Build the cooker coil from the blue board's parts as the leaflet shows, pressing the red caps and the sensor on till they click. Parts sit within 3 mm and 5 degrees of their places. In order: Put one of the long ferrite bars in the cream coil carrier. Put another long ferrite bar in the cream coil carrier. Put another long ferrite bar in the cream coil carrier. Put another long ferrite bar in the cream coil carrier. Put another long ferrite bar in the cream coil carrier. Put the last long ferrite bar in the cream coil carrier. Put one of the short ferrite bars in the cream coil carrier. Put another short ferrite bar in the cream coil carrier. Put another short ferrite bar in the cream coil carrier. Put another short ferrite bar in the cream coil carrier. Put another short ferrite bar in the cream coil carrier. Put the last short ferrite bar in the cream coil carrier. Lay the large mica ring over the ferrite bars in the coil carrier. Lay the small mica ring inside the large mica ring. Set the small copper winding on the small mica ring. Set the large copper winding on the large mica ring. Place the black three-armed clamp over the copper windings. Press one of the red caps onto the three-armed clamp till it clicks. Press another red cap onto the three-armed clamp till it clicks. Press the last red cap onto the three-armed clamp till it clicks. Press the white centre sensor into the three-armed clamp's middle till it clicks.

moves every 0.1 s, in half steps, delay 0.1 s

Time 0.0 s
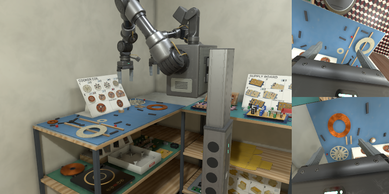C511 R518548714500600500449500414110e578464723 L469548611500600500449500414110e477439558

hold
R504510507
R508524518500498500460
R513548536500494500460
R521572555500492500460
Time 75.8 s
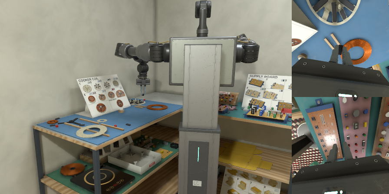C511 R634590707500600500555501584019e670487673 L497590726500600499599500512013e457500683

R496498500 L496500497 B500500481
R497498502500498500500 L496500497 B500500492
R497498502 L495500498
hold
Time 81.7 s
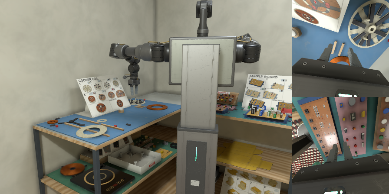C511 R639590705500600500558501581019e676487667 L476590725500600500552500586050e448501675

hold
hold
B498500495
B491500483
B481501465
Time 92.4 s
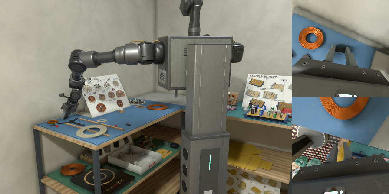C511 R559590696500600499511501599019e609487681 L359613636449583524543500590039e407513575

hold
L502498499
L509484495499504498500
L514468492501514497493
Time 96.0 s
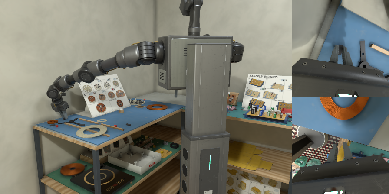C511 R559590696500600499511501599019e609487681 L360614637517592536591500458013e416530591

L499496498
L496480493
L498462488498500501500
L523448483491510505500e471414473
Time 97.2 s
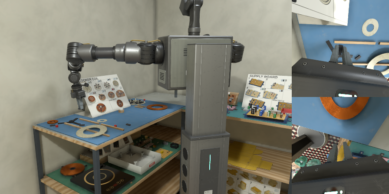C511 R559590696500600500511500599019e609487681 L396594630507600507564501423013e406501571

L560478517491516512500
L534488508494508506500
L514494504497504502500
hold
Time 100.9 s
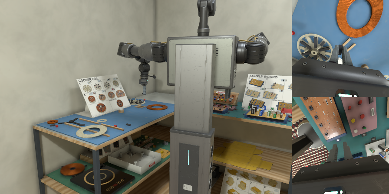C511 R653590684499600500570501572019e684487636 L494590727500600500493500400013e462499683

B529501553
B521501540
L503496498 B512500524
R504498495
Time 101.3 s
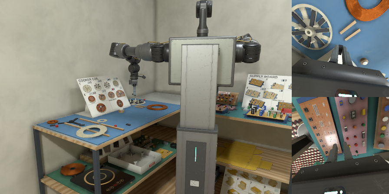C511 R639590705500600499559501581019e676487665 L475590725500600500507499400013e449499675

R505498493 L505496497
hold
hold
R499500503
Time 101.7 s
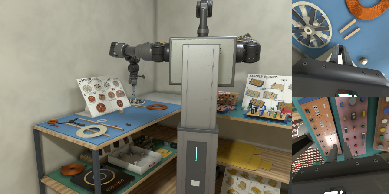C511 R639590704499600500558500581019e675487667 L476589724500600500508500400013e448499675

hold
hold
hold
L509502516501496497500
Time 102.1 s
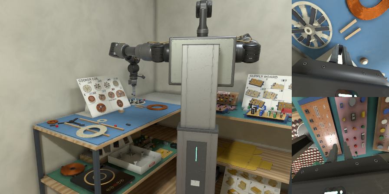C511 R639590705500600500558501581019e675487667 L476590724500600500508500400013e448499675

L516506541501492490500
L529512573503486480500
L539518599505480472500
L545520614508474468500
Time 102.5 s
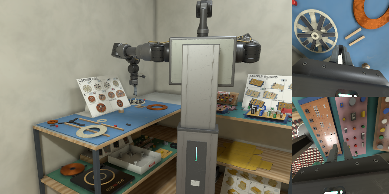C511 R639590705500600500558500581019e675487667 L481592738512599501517499401013e455501682

L548518620511472466500
L545520614512474468500
L541526603511478471500
L526532570508486482500
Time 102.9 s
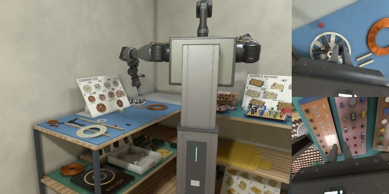C511 R639590705500600500558500581019e675487667 L490597760533594511534499406013e469509693

L514536538505492493500
L503530514
L501518502
L499508498
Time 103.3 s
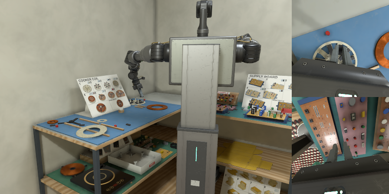C511 R639590705500600500558501581019e675487667 L492603765536592515538500407013e475515696

L500504500
hold
hold
hold
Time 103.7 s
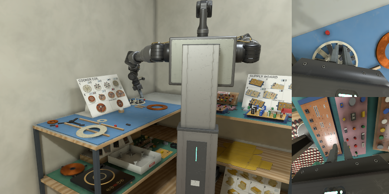C511 R639590705500600500558501581019e675487667 L492604766536592515537500407013e475515696

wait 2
L500516500499500498500
L500534500
L500540500
L500534500
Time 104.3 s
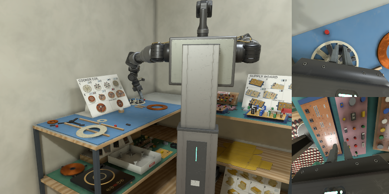C511 R639590705500600500558501581019e675487667 L492608765536592514537499407013e478519697

L497524499
L500516500
L500508500
L502508499
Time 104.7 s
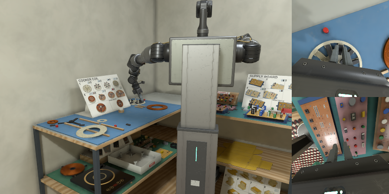C511 R639590705500600500558501581019e675487667 L492612766536592514538500407013e480521697

L502508499500500500500
hold
hold
L500502500
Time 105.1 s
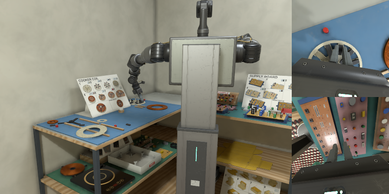C511 R639590705499600500558500581019e675487667 L492612766536592515538500407013e479522697

L502496499
L503494501
L503496501
L502502499
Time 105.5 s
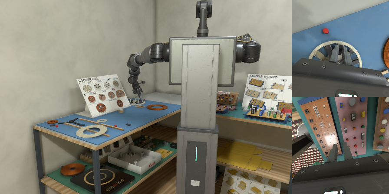C511 R639590705500600500558501581019e675487667 L492612766536592515537500407013e479521697

L502508499
L500508500
L500506500
hold
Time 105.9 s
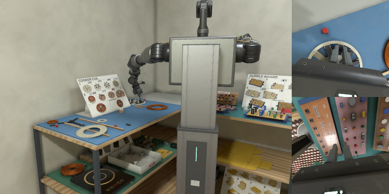C511 R639590705500600500558501581019e675487667 L492613766536592514537500407013e480522697

hold
L500502500500500500510
L500502500500500500507
hold
hold
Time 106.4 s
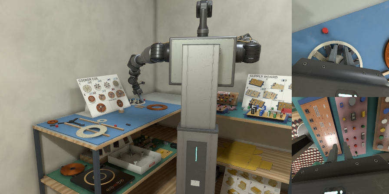C511 R639590705500600500558501581019e675487667 L492613766537592515537500407020e480522697

L500488500
L499470498
L507452487499502503500
L522444462497506506500
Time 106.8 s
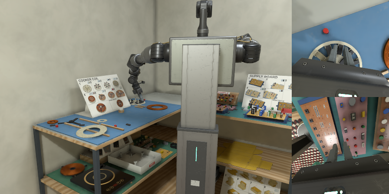C511 R639590705500600500558501581019e675487667 L492611766536592515537500407020e478520697

L539452435494512515500
L553472411492518523500
L562490397490524531500
L564498393490528535500
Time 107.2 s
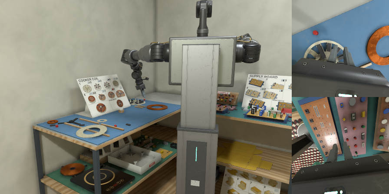C511 R639590705500600500558501581019e675487667 L499602754528596509530500405020e467511691

L562500397491526533500
L554500408494522526500e520484516
L541500427496516521500
L530500447496512514500
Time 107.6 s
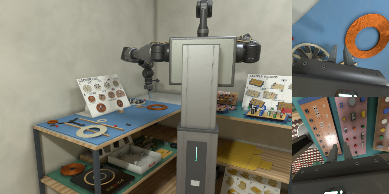C511 R639590705499600500558501581019e675487667 L511601734507600502513501401020e468507692

L519500469498506508500
hold
L501500497
hold
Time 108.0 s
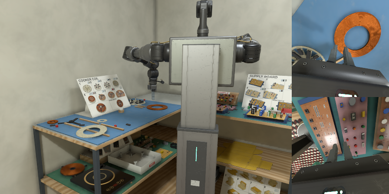C511 R639590705500600500558501581019e675487667 L515601726500600500508500400020e471506694

hold
B500500501
B500500504
B500500509
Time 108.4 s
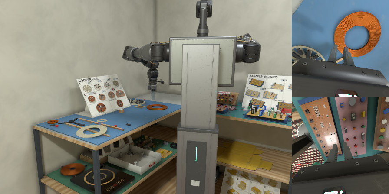C511 R639590705500600500558501581019e675487667 L515601726500600500508500400020e470506694

B500500515
B500500520
B500500525
B500500529
